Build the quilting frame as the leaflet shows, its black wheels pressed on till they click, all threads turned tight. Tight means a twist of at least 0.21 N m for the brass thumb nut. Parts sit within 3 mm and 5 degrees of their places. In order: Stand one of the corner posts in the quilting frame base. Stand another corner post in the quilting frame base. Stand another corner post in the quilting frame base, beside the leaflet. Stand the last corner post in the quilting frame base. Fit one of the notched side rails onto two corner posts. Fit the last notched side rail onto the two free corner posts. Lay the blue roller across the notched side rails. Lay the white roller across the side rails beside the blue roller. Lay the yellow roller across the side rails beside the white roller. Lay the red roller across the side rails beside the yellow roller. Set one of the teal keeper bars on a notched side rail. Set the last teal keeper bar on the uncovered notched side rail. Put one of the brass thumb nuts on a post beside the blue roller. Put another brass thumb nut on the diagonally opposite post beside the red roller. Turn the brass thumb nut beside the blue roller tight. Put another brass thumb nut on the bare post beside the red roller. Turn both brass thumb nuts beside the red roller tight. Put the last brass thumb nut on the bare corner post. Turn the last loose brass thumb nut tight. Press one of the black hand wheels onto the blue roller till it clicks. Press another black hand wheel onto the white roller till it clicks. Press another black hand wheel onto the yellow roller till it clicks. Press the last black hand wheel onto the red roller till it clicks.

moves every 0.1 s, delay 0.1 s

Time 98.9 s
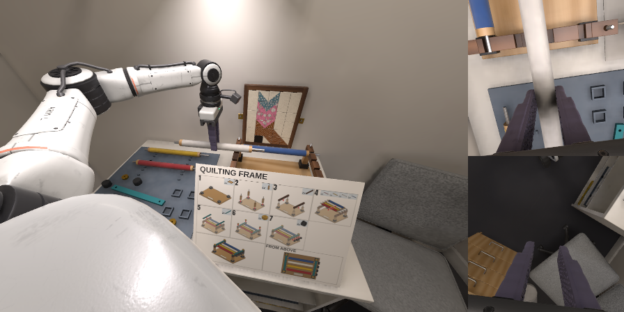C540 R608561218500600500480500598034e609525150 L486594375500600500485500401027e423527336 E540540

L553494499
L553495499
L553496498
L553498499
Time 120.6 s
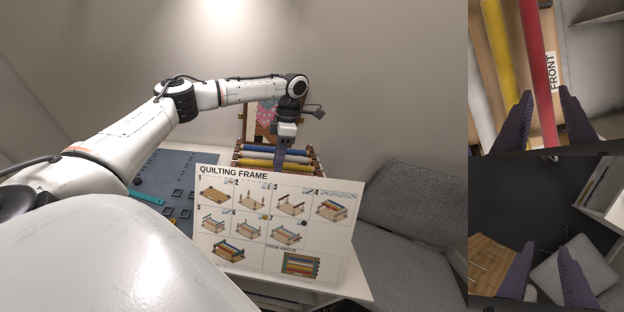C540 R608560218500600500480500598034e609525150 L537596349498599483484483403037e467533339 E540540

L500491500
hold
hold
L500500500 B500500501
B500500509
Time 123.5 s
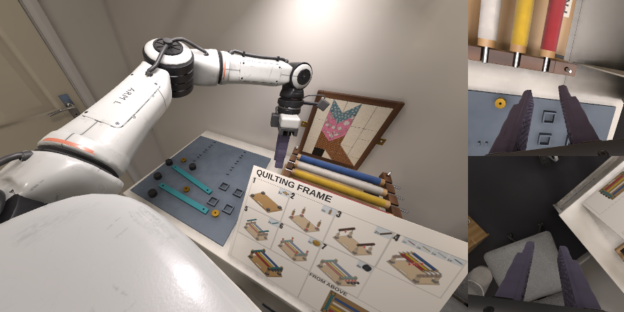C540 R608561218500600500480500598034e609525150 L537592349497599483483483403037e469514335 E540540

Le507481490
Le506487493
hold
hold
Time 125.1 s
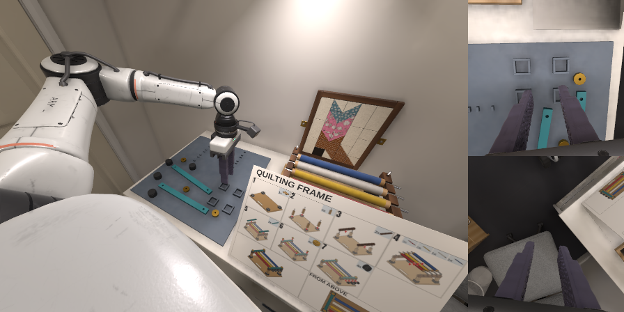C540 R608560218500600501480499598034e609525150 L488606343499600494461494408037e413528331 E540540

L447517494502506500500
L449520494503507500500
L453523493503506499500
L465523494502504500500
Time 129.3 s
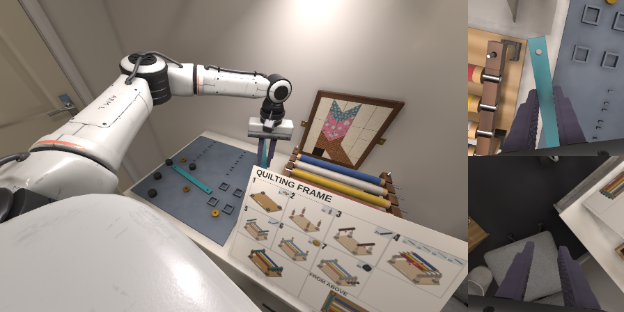C540 R608560218500600500480500598034e609525150 L531598354499600500403499522021e458523339 E540540

L539487491500518499500
L537492491500517499500
L528502492500513500500
L517510495501509500500
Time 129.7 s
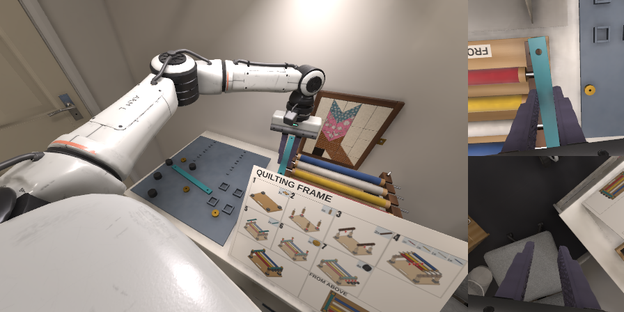C540 R608561218500600500480500598034e609525150 L546595350499600499411500546021e473523336 E540540

L508509499
hold
hold
hold
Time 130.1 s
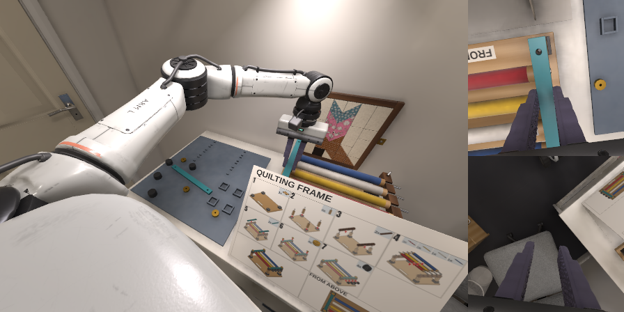C540 R608560218500600500480500598034e609525150 L548597350500600500413500549021e475524336 E540540

L499505500
L499510500
L500512500
L500511500
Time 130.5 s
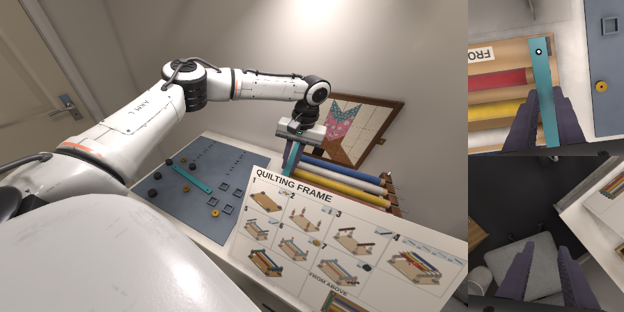C540 R608560218500600500480500598034e609525150 L548600350500600500413500549021e474526336 E540540

L500511500e500502500
L500511500e500502500
Le500501500
hold
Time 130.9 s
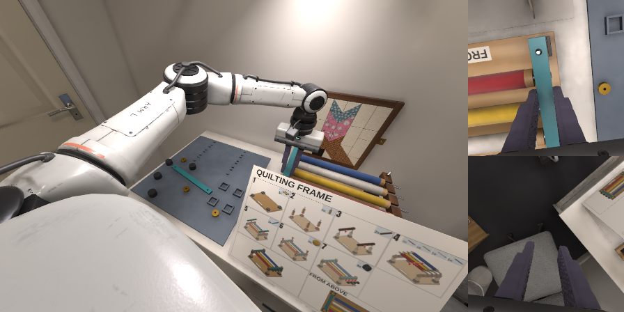C540 R608561218500600501480499598034e609525150 L548604350500600500413500549021e475527336 E540540

L500501500
hold
L500501500500500500511
hold
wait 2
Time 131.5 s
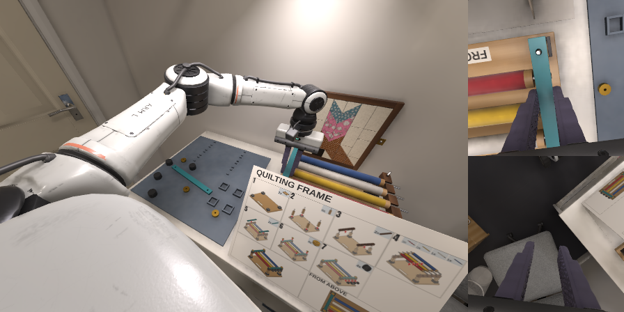C540 R608561218500600500480500598034e609525150 L548605350500600500413500549031e475527336 E540540

L500497500
L499487500
L496477501501498500500
L485480503502493500500
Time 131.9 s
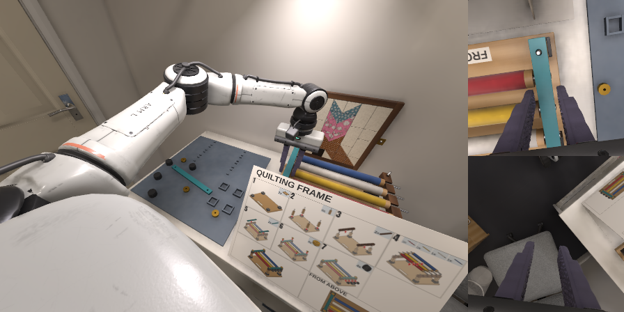C540 R608561218500600500480500598034e609525150 L548601350500600500412500548032e474525336 E540540

L473489504502488500500
L464498506502484501500
L460503506503482501508e465494505
L459507506503482501500e465494503
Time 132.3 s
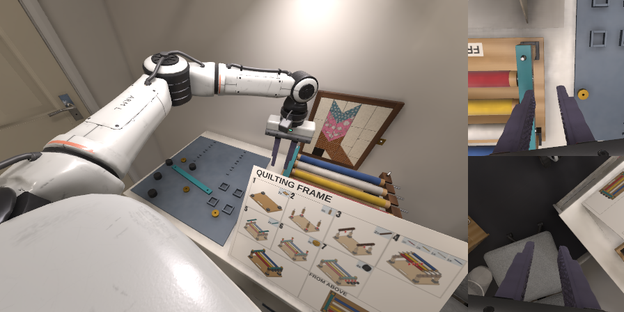C540 R608561218500600500480500598034e609525150 L535597352499600504405498530032e460522339 E540540

L460507506503482501500
L460508506503482501500
L460509507504482501500
L460510507503482502500
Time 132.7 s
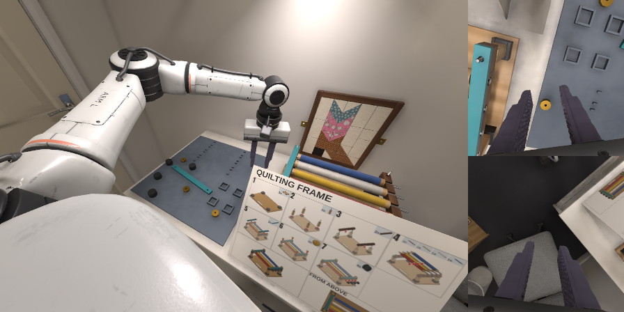C540 R608560218500600501480499598034e609525150 L518601354497600509400497503040e444522339 E540540

L460509506503482502500
L459510506503482501500
L459510506504482501500e469504494
L459510506503483501500
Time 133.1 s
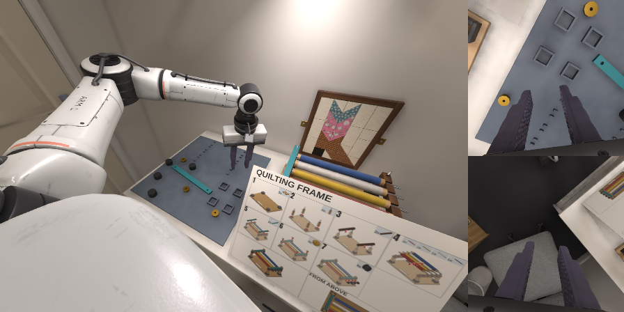C540 R608560218500600501480499598034e609525150 L500605357493599512403496476040e430524338 E540540

L461509506503483501500
L460509505503482502500
L460510505504482502500
L460511506504482501500
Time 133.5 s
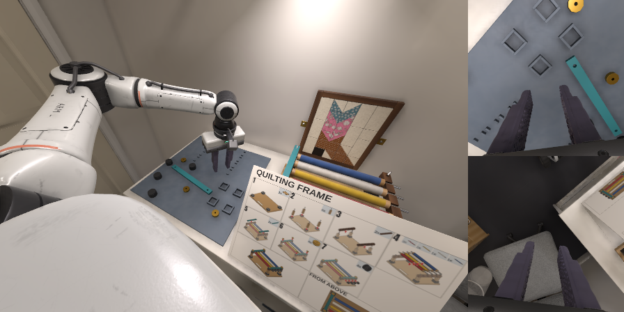C540 R608560218500600501480499598034e609525150 L482609360487598515413496451040e417529334 E540540

L460512506503482501500
L460515505503482501500
L463517504503483501500
L472518504503487501500
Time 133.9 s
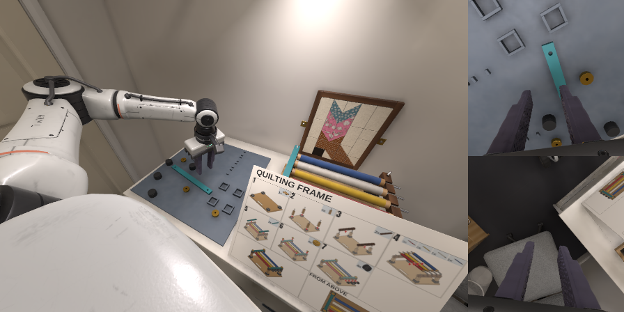C540 R608560218500600501480499598034e609525150 L465615362482597516430499429040e406534328 E540540

L483517503502492501500
L492511501501496501500
hold
L500500500
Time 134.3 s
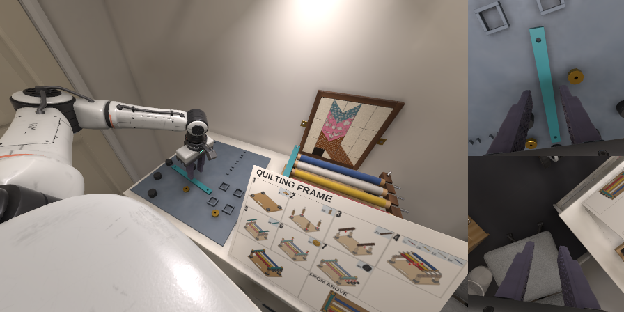C540 R608560218500600500480500598034e609525150 L459621363480597516438500421040e404536327 E540540

hold
L500502500
L500510500
L500520501
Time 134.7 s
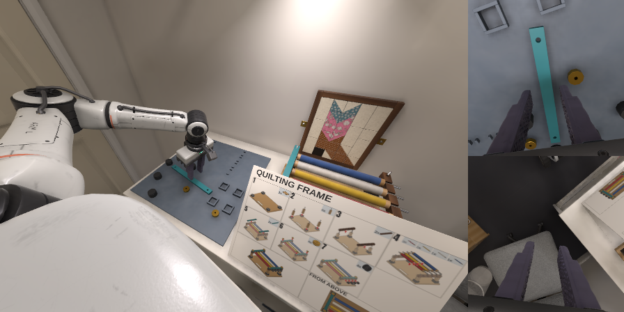C540 R608560218500600500480500598034e609525150 L458622363480597516438500422040e405536327 E540540

L501524501
L501523500
L500520500
Re500500500 L500517500500500500460e502507502
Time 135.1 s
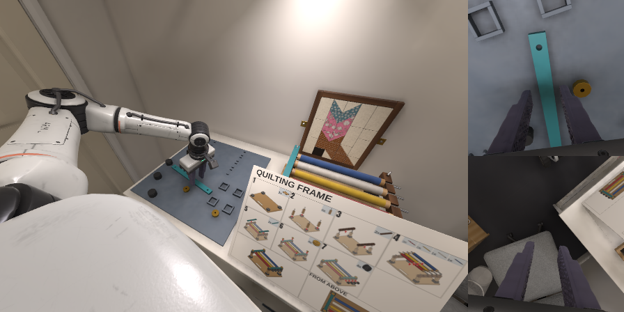C540 R608560218500600500480500598034e609525150 L459632363479597516438500422040e408537329 E540540

L500510500
L500504500
hold
hold
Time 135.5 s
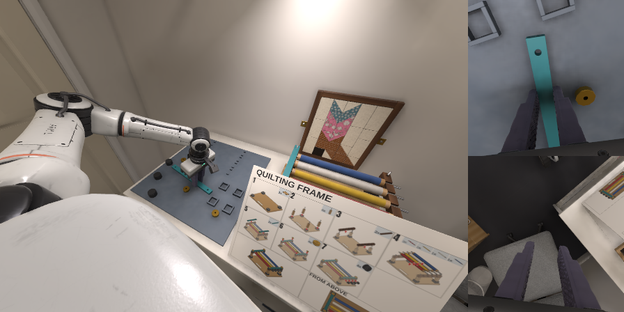C540 R608560218500600500480500598034e609525150 L459635363479597516438500422021e408539329 E540540

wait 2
L500484500
L500466500
L500454500
L500448500500500500500
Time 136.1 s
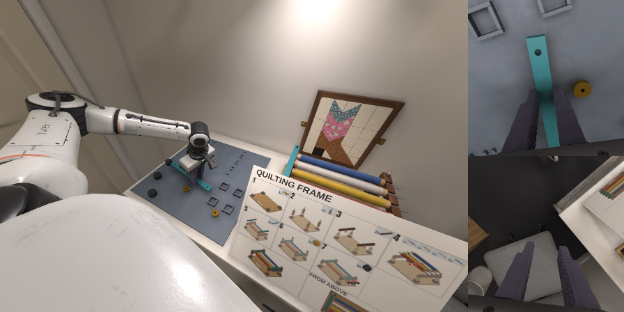C540 R608560218500600500480500598034e609525150 L459625363480597516438500422021e404538327 E540540

L500446500
L499448500
L500458500
L500470500
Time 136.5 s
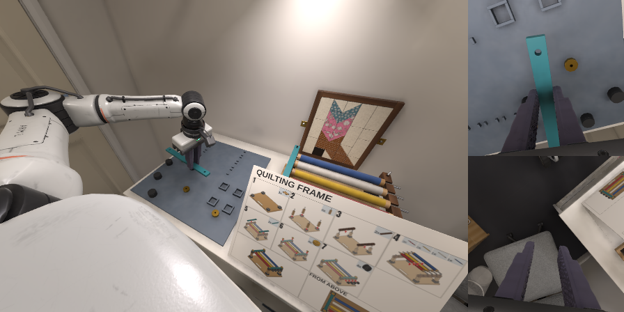C540 R608560218500600500480500598034e609525150 L459603363481597516438501422021e402535325 E540540

L500485500
hold
hold
hold
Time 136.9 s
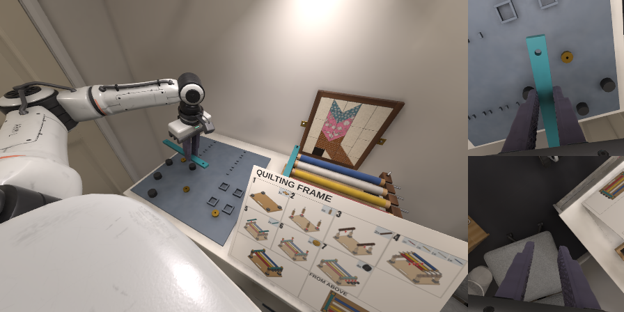C540 R608560218500600500480500598034e609525150 L459597363480597516438500422021e402535325 E540540

hold
hold
L500500501
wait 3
B500500496
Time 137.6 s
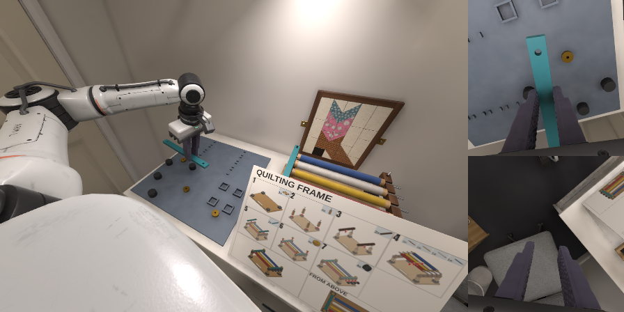C540 R608560218500600500480500598034e609525150 L459597363480597516438500422021e402535325 E540540

B500500485
B500500470
R500500499 L502500500 B500500455
R501500498 B500500443
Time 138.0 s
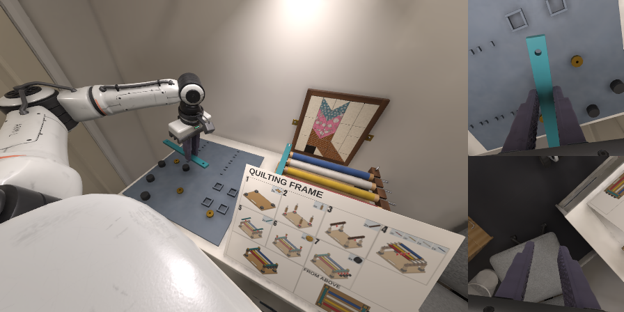C540 R608560218500600500480500598034e609525150 L459597363480597516438500422021e403535325 E540540

B500500435
R500500499 B500500431
L501500500 B500500431
B500500434
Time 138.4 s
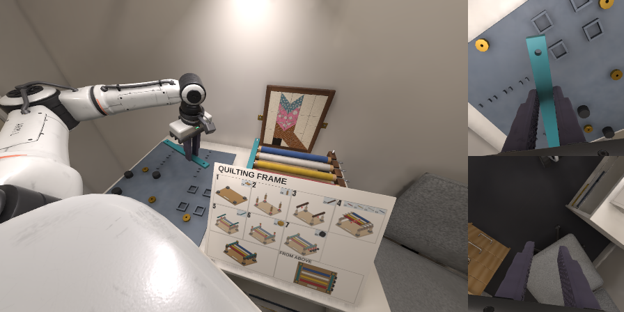C540 R608560218500600501480499598034e609525149 L459597364480597516438500422021e403535326 E540540

L500500500 B500500441
B500500452
R500500501 L499500500 B500500467
L498500500 B500500482
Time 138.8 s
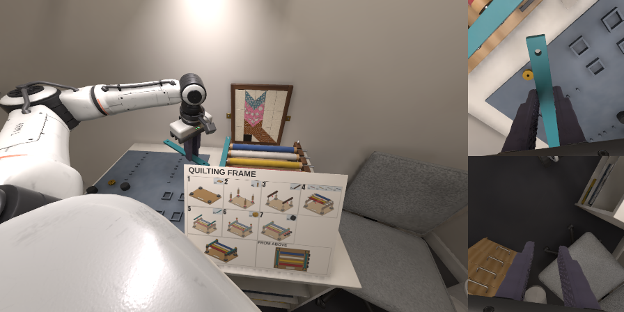C540 R608560218500600501480499598034e609525150 L459597364480597516438500422021e403535326 E540540

hold
R499500501 L499500500
hold
hold
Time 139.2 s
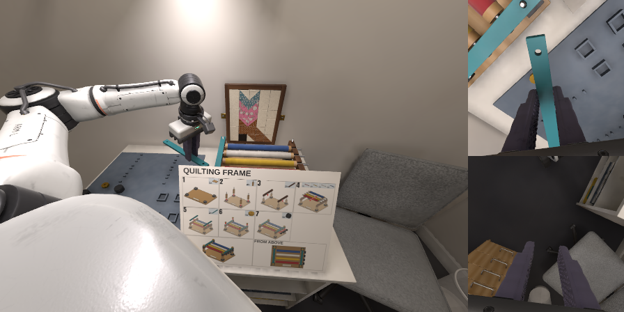C540 R608560218500600501480499598034e609525150 L459597363480597516438500422021e402535325 E540540

hold
L512491499500503500500
L525484499500507500500
L539484499500511500500
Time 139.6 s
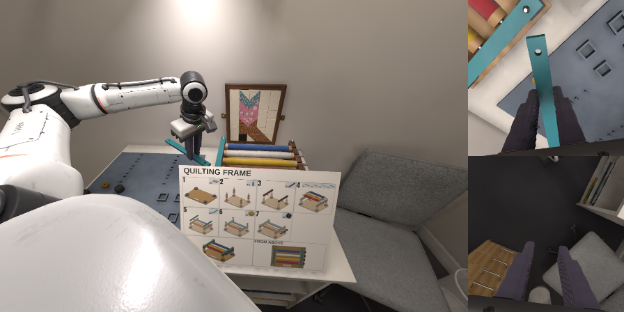C540 R608560218500600500480500598034e609525150 L464594363481597517434500425021e406533328 E540540

L549490499500513500500
L554495498500514500500
L556497498500514500500
L555498498501515499500e544489514
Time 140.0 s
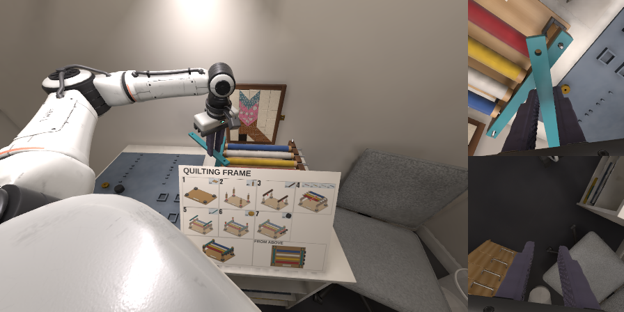C540 R608560218500600500480500598034e609525150 L487591362484597520420499440021e423528336 E540540

L555499498501515499500e541488510
L555499498500514499500
L555499497500514499500
L555499498500514499500
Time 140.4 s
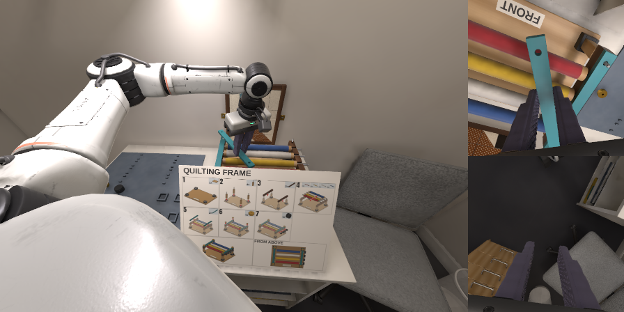C540 R608560218500600500480500598034e609525150 L511590361489597523409500458021e443524340 E540540

L554499498501514500500
L555499498501515500500
L555499498501515499500e545497494
L555500497500514499500e544498491
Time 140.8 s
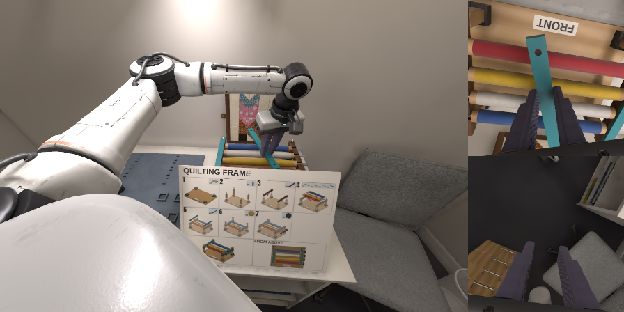C540 R608560218500600500480500598034e609525150 L535590360494597525402499479021e464524339 E540540

L555501498500514499500e545502489
L554504498501514499500e544507487
L551508498501514499500e543507484
L538512498501511499500
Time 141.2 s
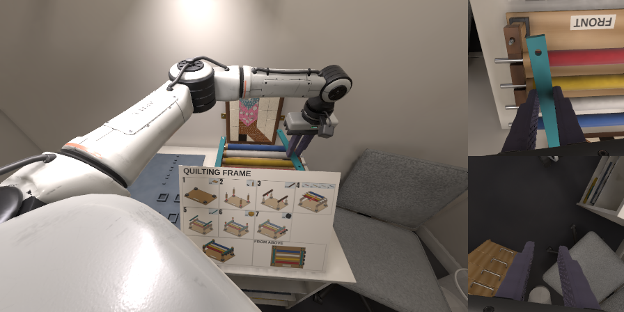C540 R608561218500600500480500598034e609525150 L558592359500597525400499500021e484526332 E540540

L523514500501507499500
L510509501
hold
hold
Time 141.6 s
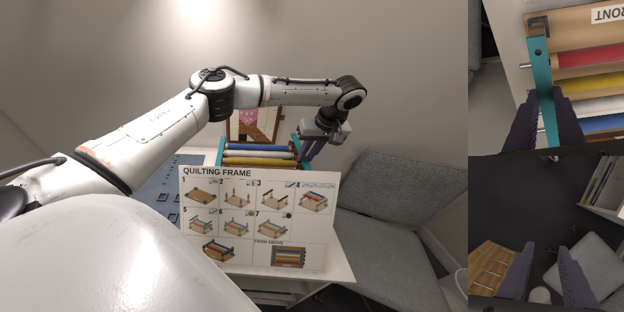C540 R608560218500600500480500598034e609525150 L564596359502597526400500506021e489528330 E540540

hold
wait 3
L499499501
hold
hold
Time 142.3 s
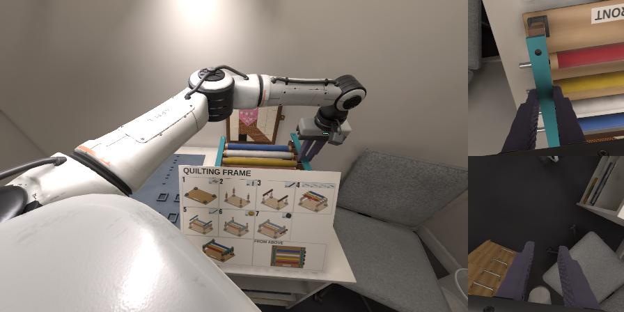C540 R608560218500600500480500598034e609525150 L564596359502597526400500506021e488528330 E540540

hold
L500505499
L501511498500501500500
L500513498
L500513500
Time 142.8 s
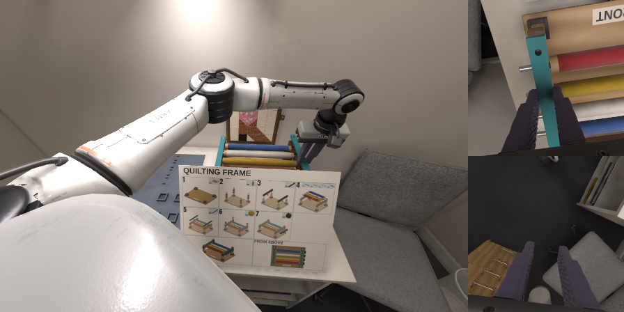C540 R608560218500600500480500598034e609525150 L564599358502597526400500507021e488530331 E540540

L500513500
L500511500
L500506500
hold
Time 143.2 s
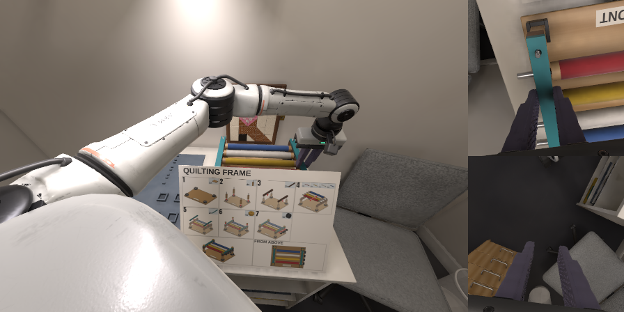C540 R608560218500600500480500598034e609525150 L564603358502597526400500507021e488532331 E540540

hold
E501500
E513500
E529500
E538500
E530500
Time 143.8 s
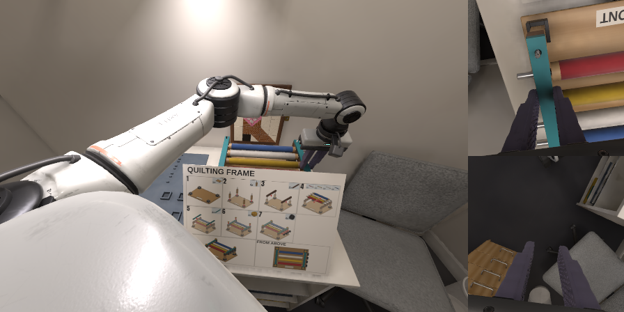C540 R607560211500600500486500599034e603525142 L573603354504597526401500514021e495532331 E544540

hold
hold
hold
hold
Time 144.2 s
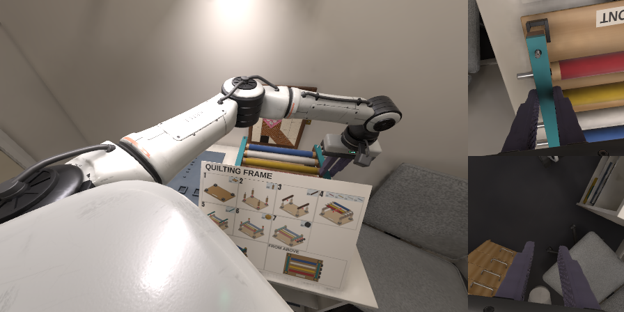C540 R605560202500600500494500600034e596525134 L583603347506597525402500522021e504532331 E549540

hold
hold
L500501500500500500511
hold
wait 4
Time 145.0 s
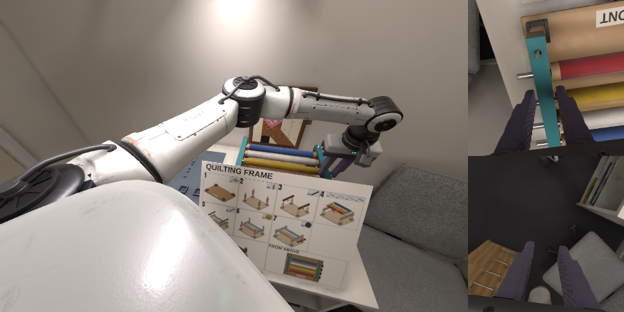C540 R605560202500600500494500600034e596525134 L583604347506597525402500522032e504532331 E549540

L500498500
L499485500
L495472501
L480469503499498500500
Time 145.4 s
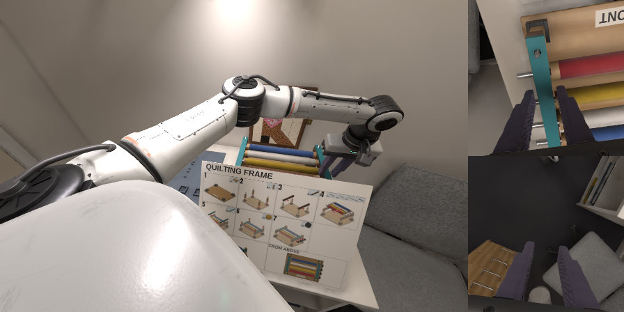C540 R605560202500600500494500600034e596525134 L582600347506596526402500522032e502529332 E549540

L464475506498497500512e468482519
L452484509498496500500
L446493508498495500500
L445498508497495501500
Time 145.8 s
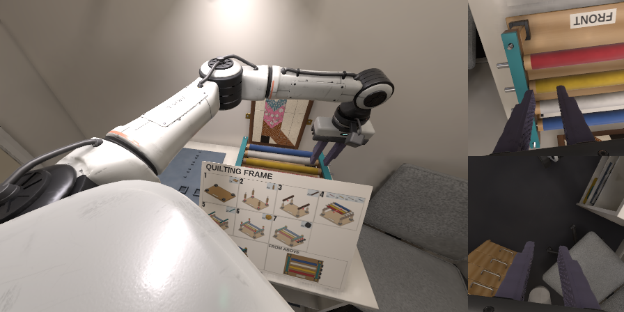C540 R605561202500600501494499600034e596525134 L566590350506597524402501517032e485524341 E549540

L445501509497495501500
L444504509497495501500
L443505509498496501500e447502508
L444505509498496500500
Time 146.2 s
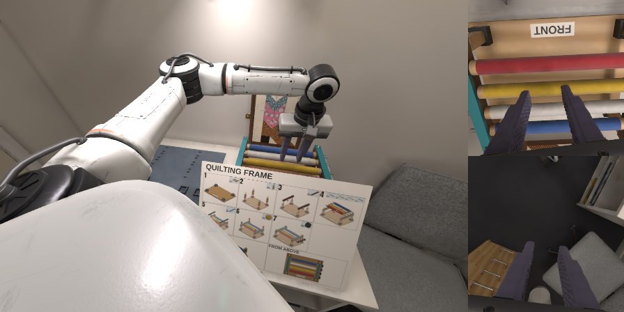C540 R605561202500600501494499600034e596525134 L542591354504598521401502510044e462526347 E549540

L445506508497495500500
L445507509497495501500
L445507509498495501500
L445506509498495501500
